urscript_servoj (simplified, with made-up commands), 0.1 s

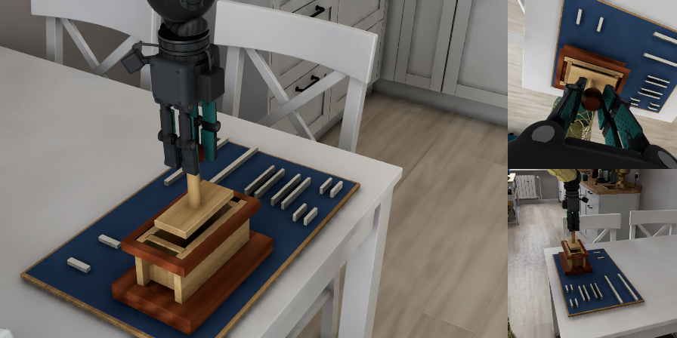R joints 145 23 46 108 -45 -69 59, 653 -59 975, 0 -4 -100, -7 -100 4, 30. Torso joints 436. Camera 201 622 1448, 39 -76 -52, -88 -47 2
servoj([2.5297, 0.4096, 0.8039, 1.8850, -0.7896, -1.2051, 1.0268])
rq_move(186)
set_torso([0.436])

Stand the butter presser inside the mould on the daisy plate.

servoj([2.5296, 0.4095, 0.8027, 1.8860, -0.7903, -1.2032, 1.0278])
rq_move(200)
